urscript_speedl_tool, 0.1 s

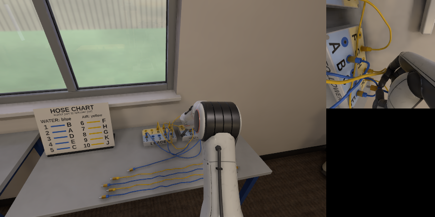R 285 658 817, 76 59 26, -30 -2 95, 0, tips 24 51 156, 26 78 158, 9 64 89, -14 60 80, -31 59 73. Base. Camera 774, 0 56 83, 100 0 0

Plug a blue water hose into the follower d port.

speedl(in_tool([0.080, -0.004, 0.054, 0.01, -0.03, 0.00]), a=5)
rq_move(255)
set_thumb([0.000, 0.000, 0.000])
set_index([0.000, 0.000, 0.000])
set_middle([0.000, 0.000, 0.000])
set_ring([0.000, 0.000, 0.000])
set_little([0.000, 0.000, 0.000])
set_base([0.000, 0.000, 0.00])
